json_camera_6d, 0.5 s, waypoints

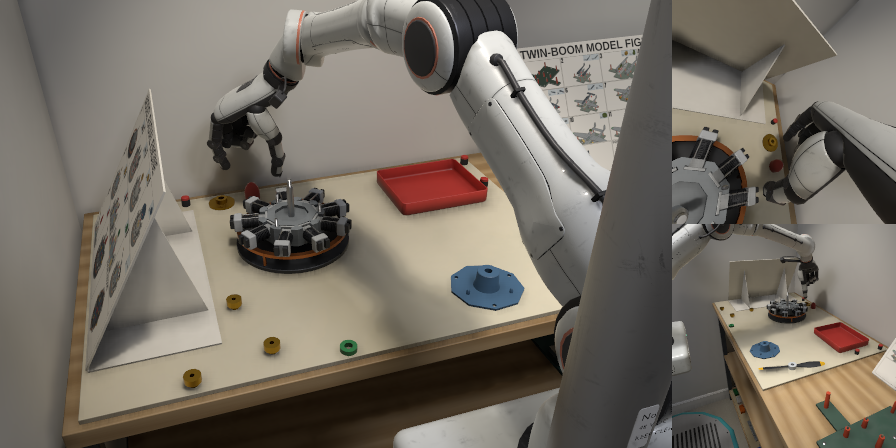R -170 -117 1193, 5 76 64, -96 -14 25, 58, tips 21 11 177, 22 120 178, 9 62 106, -14 57 93, -31 56 84. Base. Camera 628, -2 -86 -52
{"arm": {"position": [-0.170, -0.117, 1.193], "rotation": [-0.277, 0.629, -0.726, -0.959, -0.138, 0.246], "gripper": 0.058, "thumb": [0.021, 0.011, 0.177], "index": [0.022, 0.120, 0.178], "middle": [0.009, 0.062, 0.106], "ring": [-0.014, 0.057, 0.093], "little": [-0.031, 0.056, 0.084]}, "base": [0.000, 0.000, 0.000]}

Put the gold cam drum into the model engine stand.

{"arm": {"position": [-0.227, -0.115, 1.229], "rotation": [-0.599, 0.643, -0.477, -0.780, -0.335, 0.528], "gripper": 0.030, "thumb": [0.023, 0.029, 0.161], "index": [0.024, 0.096, 0.156], "middle": [0.009, 0.062, 0.105], "ring": [-0.014, 0.058, 0.093], "little": [-0.030, 0.055, 0.084]}, "base": [0.000, 0.000, 0.000]}
